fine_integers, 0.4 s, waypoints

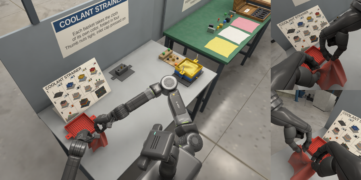R 483 2 139, -4 30 -95, 93 35 7, 0, tips 16 42 123, 23 56 125, 6 56 124, -10 43 56, -22 42 51. L 482 74 132, -4 -30 -95, -94 34 -7, 1, tips 16 -43 122, 23 -59 124, 6 -59 124, -10 -43 56, -22 -42 51. Base. Camera -78 285 1188, 45 -48 -75, -72 -69 0
48270,180,13873,-16509,-24094,-3360,0,1618,4216,12260,2322,5631,12482,584,5571,12370,-1021,4311,5611,-2187,4156,5121,48250,7359,13223,16683,-23936,3368,134,1628,-4250,12193,2332,-5880,12435,600,-5887,12399,-1019,-4316,5603,-2201,-4195,5097,0,0,0

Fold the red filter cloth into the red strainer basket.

50312,222,12830,-16506,-24088,-3365,0,1717,5410,11764,2190,4993,12198,552,5270,12205,-1060,4253,5591,-2136,4132,5137,50213,7433,12242,16696,-23938,3374,0,1637,-5140,11835,2250,-5327,12252,576,-5363,12183,-1073,-4273,5592,-2136,-4130,5106,-2,-2,1
